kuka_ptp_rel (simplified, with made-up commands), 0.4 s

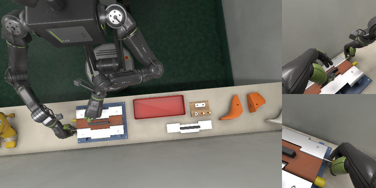R joints 40 34 -41 98 -138 65 -130, 558 -117 893, 0 40 -91, 100 0 0, 0, tips 16 46 121, 17 50 122, 6 44 65, -10 41 59, -21 40 54. L joints 51 33 -51 126 33 -76 61, 469 18 1021, 19 -37 -91, -93 24 -29, 24, tips 15 -27 125, 24 -66 126, 7 -66 125, -10 -40 66, -21 -39 60. Torso joints 431. Base. Camera 470 295 1861, -9 1 -100, 9 100 0

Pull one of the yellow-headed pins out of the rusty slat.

R: PTP_REL {A1 -1.36, A2 5.00, A3 2.57, A4 -0.65, A5 5.47, A6 -2.16, A7 -4.80}
R: SET_thumb({thumb_x 1.9, thumb_y 11.1, thumb_z -9.6})
R: SET_index({index_x 3.3, index_y -11.4, index_z -10.4})
R: SET_middle({middle_x 0.0, middle_y 0.7, middle_z -1.7})
R: SET_ring({ring_x 0.0, ring_y 0.5, ring_z -1.5})
R: SET_little({little_x -0.2, little_y 0.5, little_z -1.2})
L: PTP_REL {A1 0.03, A2 -0.11, A3 -0.07, A4 -0.03, A5 -0.09, A6 -0.07, A7 0.03}
L: GRIP(23.9)
SET_base({forward 0.0, left 0.2, turn_left 0.04})
